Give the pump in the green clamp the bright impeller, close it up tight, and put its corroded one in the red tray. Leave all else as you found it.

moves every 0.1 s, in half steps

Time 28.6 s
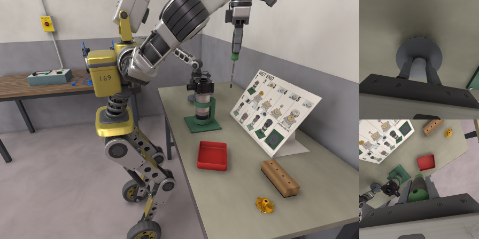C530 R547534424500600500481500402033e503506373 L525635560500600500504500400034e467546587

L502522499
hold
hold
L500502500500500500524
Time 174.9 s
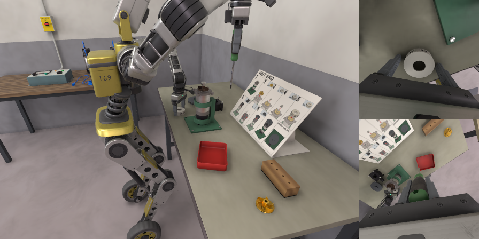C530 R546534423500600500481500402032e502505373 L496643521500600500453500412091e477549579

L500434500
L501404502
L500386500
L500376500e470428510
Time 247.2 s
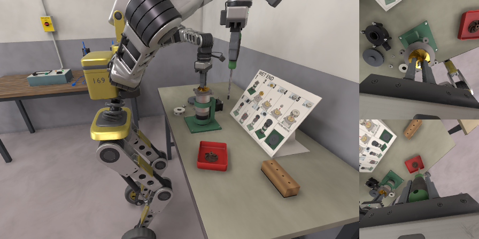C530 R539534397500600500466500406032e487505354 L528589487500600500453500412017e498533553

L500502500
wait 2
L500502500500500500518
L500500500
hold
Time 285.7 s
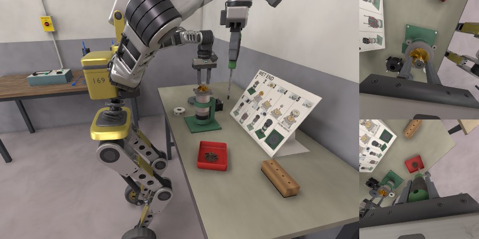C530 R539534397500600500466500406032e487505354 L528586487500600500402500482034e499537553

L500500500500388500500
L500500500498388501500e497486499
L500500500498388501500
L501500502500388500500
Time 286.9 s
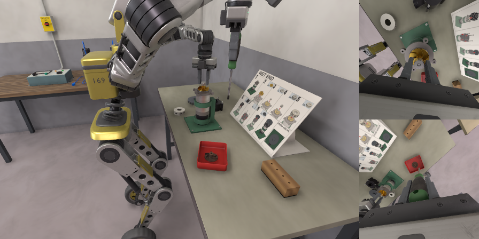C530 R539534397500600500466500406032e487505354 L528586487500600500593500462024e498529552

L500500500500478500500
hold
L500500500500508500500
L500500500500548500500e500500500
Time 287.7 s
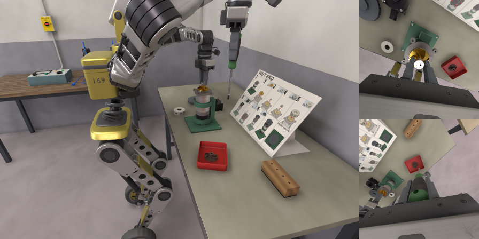C530 R539534397500600500466500406032e487505354 L528586487500600500531500405024e498532552

L500500500500616500500
L500500500500616500500
L500500500500616500500e501510502
L498500501500616500500
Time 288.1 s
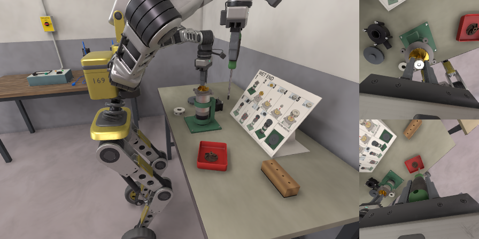C530 R539534397500600500466500406032e487505354 L528586487500600500447500415024e499534553

L498500501500616500500
L498500501500616500500
L500500500500616500500e502506499
L501500502500616500500
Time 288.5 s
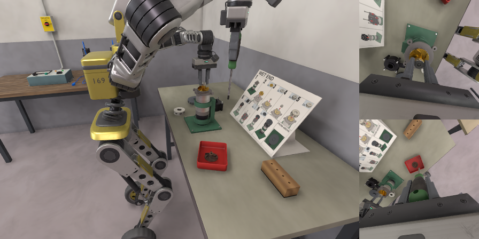C530 R539534397500600500466500406032e487505354 L528586487500600500403500476024e499537553

L501500502500616500500
L501500502502616499500
L501500502502610499500e502506499
L501500502500590500500
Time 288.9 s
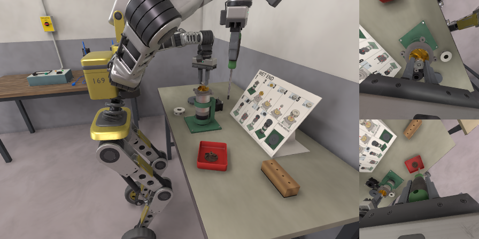C530 R539534397500600500466500406032e487505354 L528586487500600500424500565024e500539552

L501500502500570500500
L501500502502560499500
L501500502500558500500
L501500502500558500500e500500500
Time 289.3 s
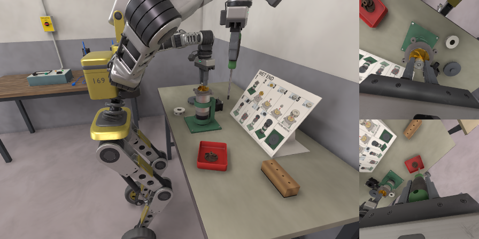C530 R539534397500600500466500406032e487505354 L528586487499600500461500592024e500541552

L501500502502558499500
L501500502500558500500
L500500500500554500500
L500500500500534500500
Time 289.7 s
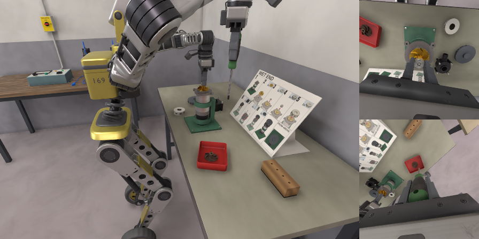C530 R539534397500600500466500406032e487505354 L528586487500600500499500600024e500541552

hold
hold
L498500501500502500515
hold
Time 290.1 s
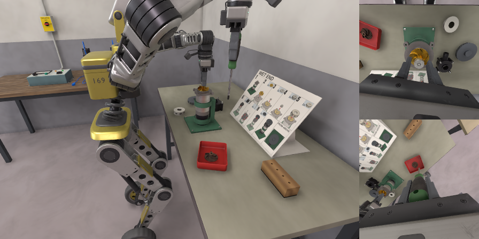C530 R539534397500600500466500406032e487505354 L528586487500600500502500600038e500542552

hold
hold
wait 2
L498480501500498500500
L496460505500492500540
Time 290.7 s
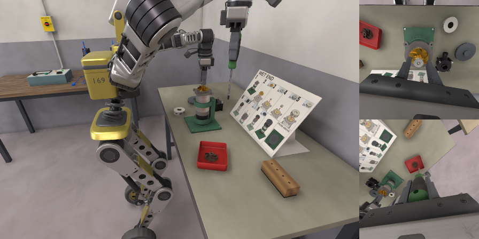C530 R539534397500600500466500406032e487505354 L528583487500600500500500600039e500541552

L484460515500472500540
L468472532500448500540e476476532
L456484550500426500513
L445494559500410500500
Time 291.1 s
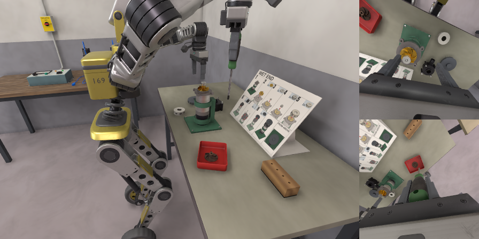C530 R539534397500600500466500406032e487505354 L520577495500600500457500590090e495536559

L442500561500402500500
L441500564500398500500e438492562
L441500564501400502500e432490561
L444504560499402503500e430498554
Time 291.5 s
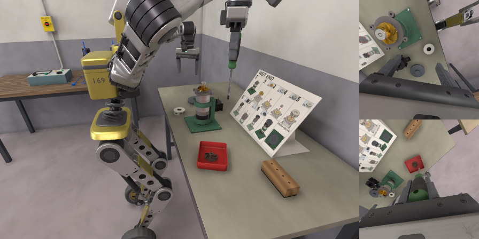C530 R539534397500600500466500406032e487505354 L507577509501600500407500536090e481535573

L451522553499404503500e433506548
L458544546501406502500
L466574536500408500500
L474600529500410500500
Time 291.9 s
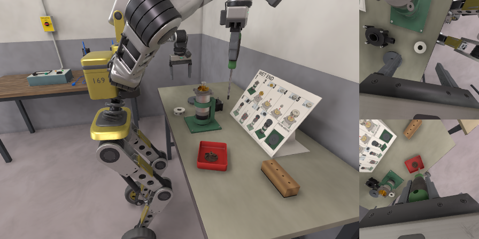C530 R539534397500600500466500406032e487505354 L499590518501600500406500466090e468539582

L481612519501418502500
L489616512500426500500
L494616506500434500500
L496610505500442500500
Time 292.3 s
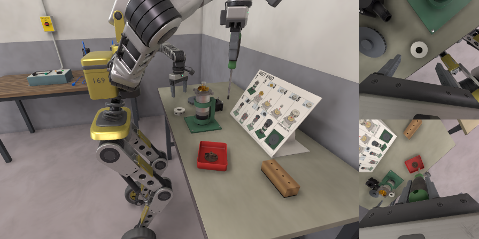C530 R539534397500600500466500406032e487505354 L497616521500600500437500422090e464550584

L498588501500456500500e503534498
L500562500499470498500e506520494
L500532500499484498500
hold
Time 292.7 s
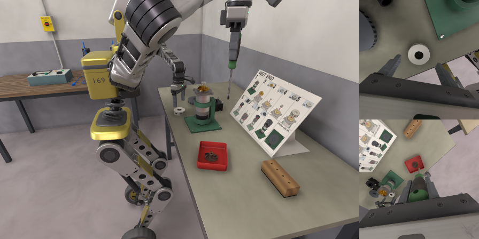C530 R539534397500600500466500406032e487505354 L496627521500600500453500412090e465556584

hold
hold
hold
L500520500
L501540502
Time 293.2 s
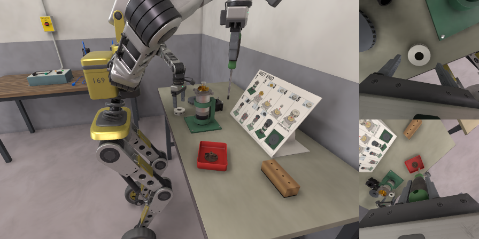C530 R539534397500600500466500406032e487505354 L496630521500600500453500412090e465556584

L500550500
L500552500
L500548500
L500540500
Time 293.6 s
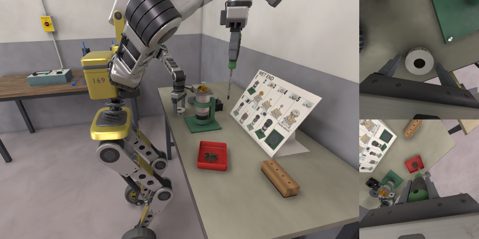C530 R539534397500600500466500406032e487505354 L496641521500600500453500412090e466561582

L499522498
L500506500
hold
L500500500500500500460
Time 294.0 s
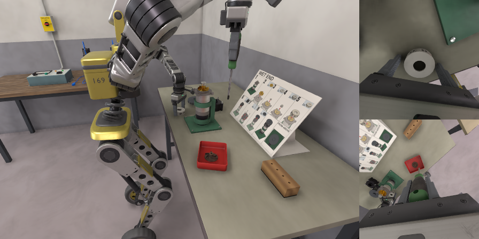C530 R539534397500600500466500406032e487505354 L496643521500600500453500412088e466563582

L500500500500500500460
L500500500500500500460
L500500500500500500490
L500500500500500500490
L500500500500500500490
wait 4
L500472500
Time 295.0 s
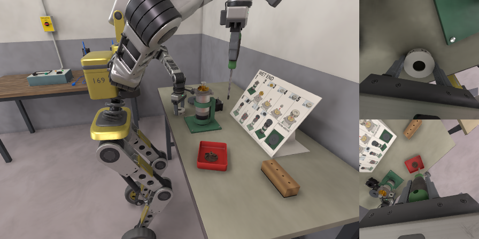C530 R539534397500600500466500406032e487505354 L496642521500600500453500412070e466563582

L500442500
L500414500
L500396500e492452510
L500388500e496448505
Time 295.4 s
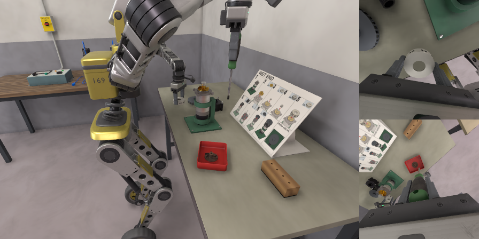C530 R539534397500600500466500406032e487505354 L496622521501600500453500412070e464555584

L502386499
L504384495
L508384490
L515388483
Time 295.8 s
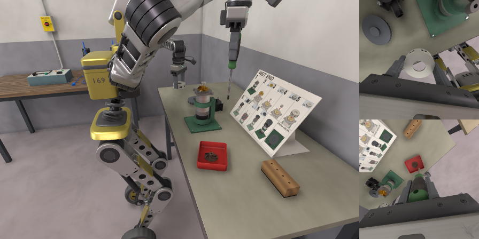C530 R539534397500600500466500406032e487505354 L498597520501600500453500412070e464545584

L524392475e538446478
L535406463
L544424450
L557454437
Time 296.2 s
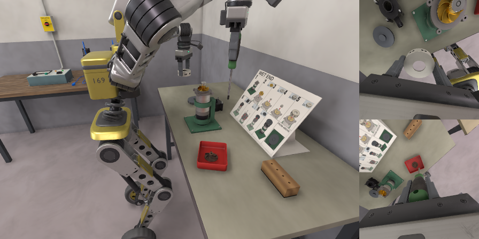C530 R539534397500600500466500406032e487505354 L504579512500600500453500412070e475535577

L568478428
L573494422
L575504421
L568518428e558496427
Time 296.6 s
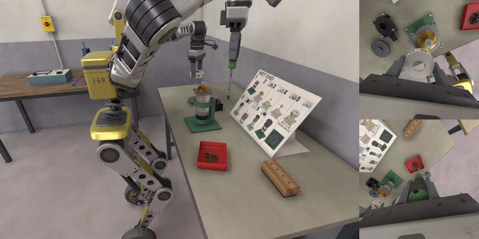C530 R539534397500600500466500406032e487505354 L522577494499600500453500412070e492532561

L555530441
L535538463
L518542484
L507530496
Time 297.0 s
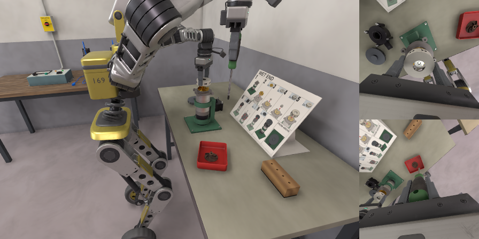C530 R539534397500600500466500406032e487505354 L528585487500600500453500412070e499534552

hold
hold
hold
hold
L498504501
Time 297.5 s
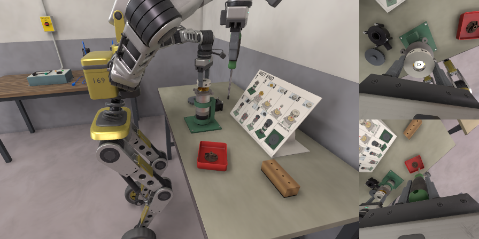C530 R539534397500600500466500406032e487505354 L528585487500600500453500412070e499535552

L498508501
L500510500
L501508502
L500510500
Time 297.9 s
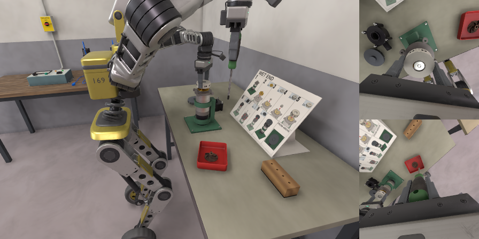C530 R539534397500600500466500406032e487505354 L528587487500600500453500412070e499536553

L500510500
L500510500
L500510500
L500510500
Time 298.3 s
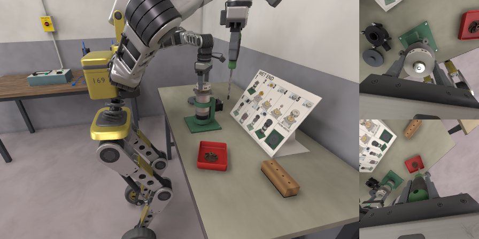C530 R539534397500600500466500406032e487505354 L528590487500600500453500412070e499537553

L500510500
L500510500
L500508500
L500508500
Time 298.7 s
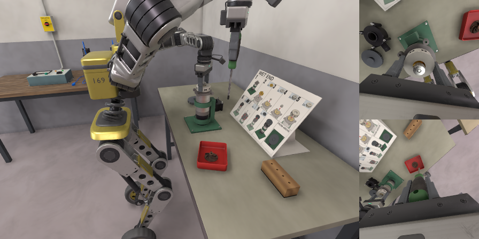C530 R539534397500600500466500406032e487505354 L528592487500600500453500412070e499538553

L500508500
L498506501
hold
hold
hold
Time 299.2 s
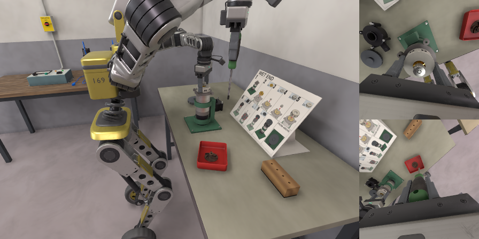C530 R539534397500600500466500406032e487505354 L528593487500600500453500412070e499539553

L500500500500500500521
hold
hold
hold
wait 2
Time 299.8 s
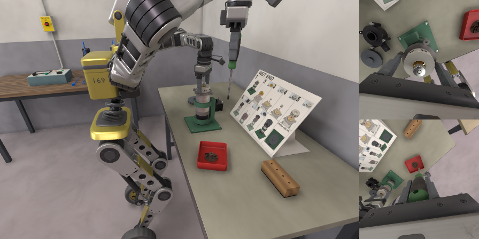C530 R539534397500600500466500406032e487505354 L528593487500600500453500412091e499539553

L500472500
L502446503
L508438516500496500500
L517446534500490500520e484470515
